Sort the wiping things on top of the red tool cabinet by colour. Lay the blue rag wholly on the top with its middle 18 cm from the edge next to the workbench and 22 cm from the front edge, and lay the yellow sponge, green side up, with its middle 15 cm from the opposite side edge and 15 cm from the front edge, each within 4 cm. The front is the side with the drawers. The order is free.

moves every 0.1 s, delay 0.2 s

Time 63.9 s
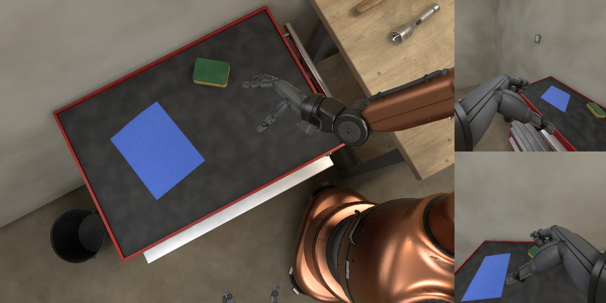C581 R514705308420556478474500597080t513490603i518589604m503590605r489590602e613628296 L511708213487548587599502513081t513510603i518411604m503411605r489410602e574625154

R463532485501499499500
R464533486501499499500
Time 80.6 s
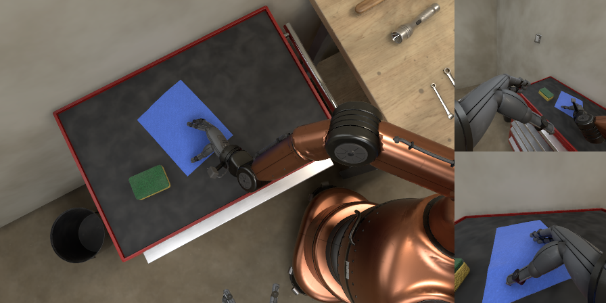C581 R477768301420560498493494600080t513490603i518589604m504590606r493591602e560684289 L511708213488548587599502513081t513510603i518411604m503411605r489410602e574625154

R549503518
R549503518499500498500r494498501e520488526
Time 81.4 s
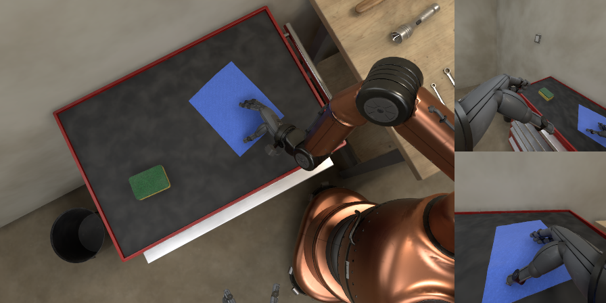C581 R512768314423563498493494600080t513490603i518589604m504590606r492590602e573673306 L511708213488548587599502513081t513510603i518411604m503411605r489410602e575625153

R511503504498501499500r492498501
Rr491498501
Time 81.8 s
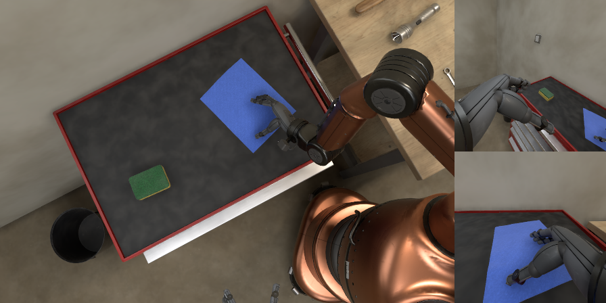C581 R519768317423564498492494600080t513490603i518589604m503590606r491590602e576671309 L511708213487548587599502513081t513510603i518411604m503411605r489410602e575625153

hold
R503503500
R503497501r491499500
R503489501r491499500
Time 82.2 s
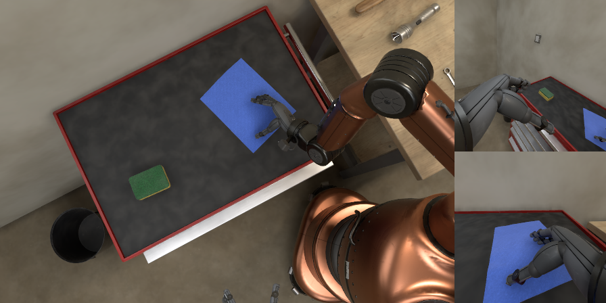C581 R519768317423564498492494599080t513490603i518589604m503590606r491590602e575671309 L511708213487548587599502513081t513510603i518411604m503411605r489410602e575625153

R503477499
R503466498r500501500
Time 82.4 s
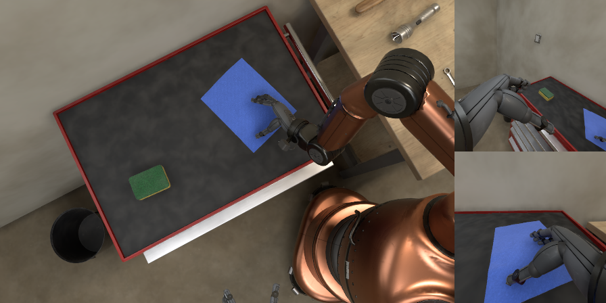C581 R519767317423564498492494600080t513490603i518589604m503590606r488590603e576670309 L511708213488548587599502513081t513510603i518411604m503411605r489410602e575625153

R506462496r506501500
R508462496r507501500
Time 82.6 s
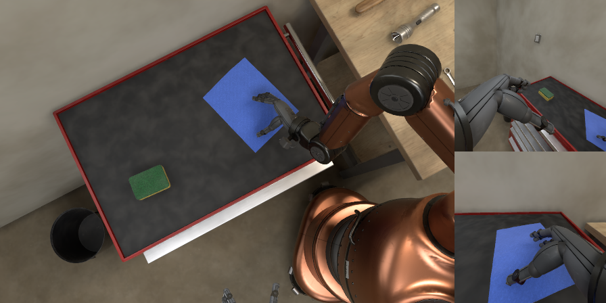C581 R520763317424564497493495600080t513490603i518589604m503590606r482589603e578666308 L511708213488548587599502513081t513510603i518411604m503411605r489410602e575625153

R509466495r506500500
R510472495
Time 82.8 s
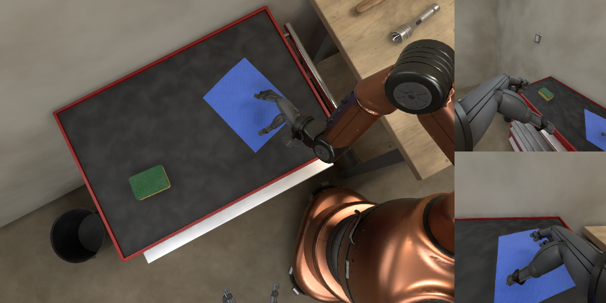C581 R521755316424564497493496600080t513490603i518589604m503590606r484590603e582658307 L511708213488548587599502513081t513510603i518411604m503411605r489410602e575625153

R510479495
R508485495
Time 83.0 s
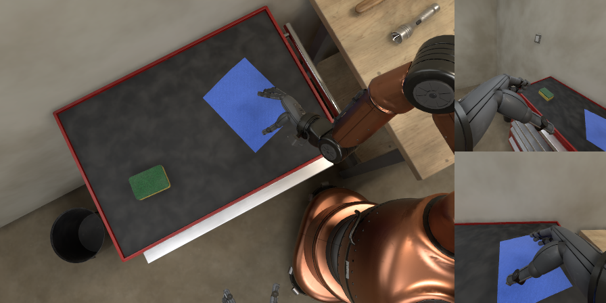C581 R523747315424564497493496600080t513490603i518589604m503590606r488590602e586651305 L511708213488548587599502513081t513510603i518411604m503411605r489410602e575625153

R505492497
hold
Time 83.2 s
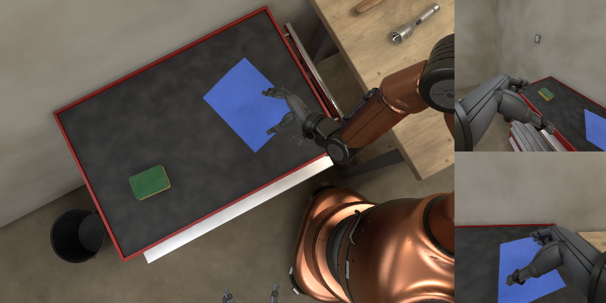C581 R525742314424565497493496600080t513490603i518589604m503590606r489590602e589647304 L511708213488548587599502513081t513510603i518411604m503411605r489410602e575625153

hold
hold
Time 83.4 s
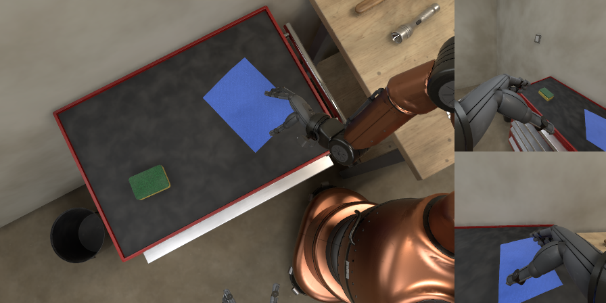C581 R526740313424565497493496600080t513490603i518589604m503590606r490590602e591645304 L511708213487548587599502513081t513510603i518411604m503411605r489410602e575625153

hold
hold
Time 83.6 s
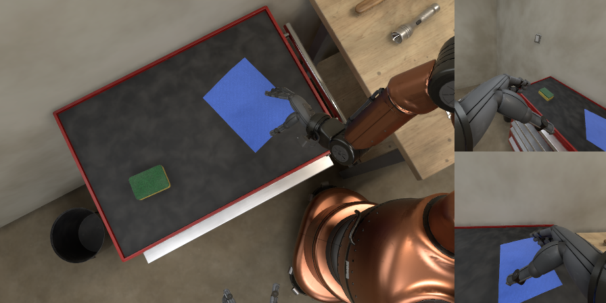C581 R526740313424564497493496600080t513490603i518589604m503590606r490590602e591645304 L511708213488548587599502513081t513510603i518411604m503411605r489410602e575625153

hold
hold
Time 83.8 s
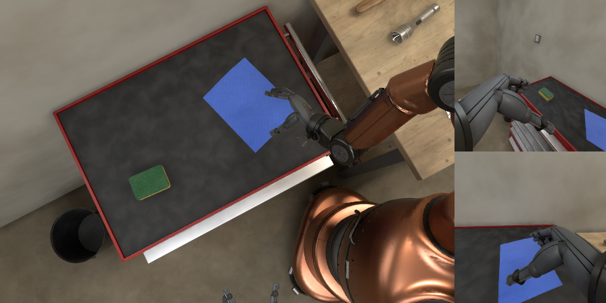C581 R526740313424564497493496600080t513490603i518589604m503590606r490590602e591645304 L511708213488548587599502513081t513510603i518411604m503411605r489410602e575625153

hold
hold
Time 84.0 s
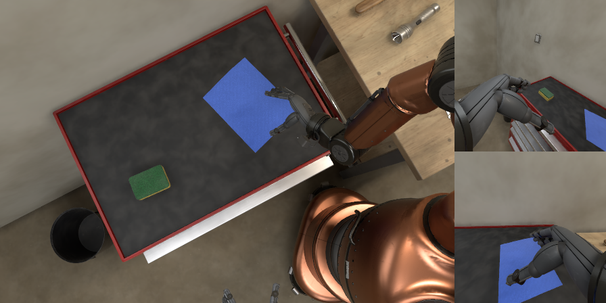C581 R526740313424564497493496600080t513490603i518589604m503590606r490590602e591645304 L511708213488548587599502513081t513510603i518411604m503411605r489410602e575625153

hold
hold
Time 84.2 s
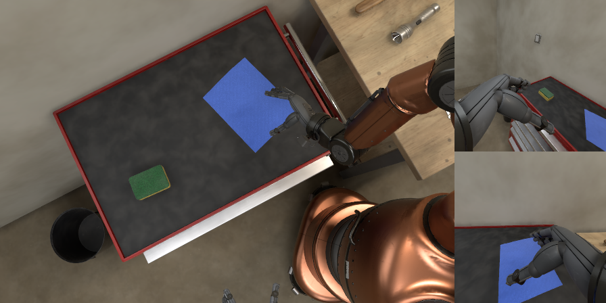C581 R526740313424564497493496600080t513490603i518589604m503590606r490590602e591645304 L511708213488548587599502513081t513510603i518411604m503411605r489410602e575625153

done
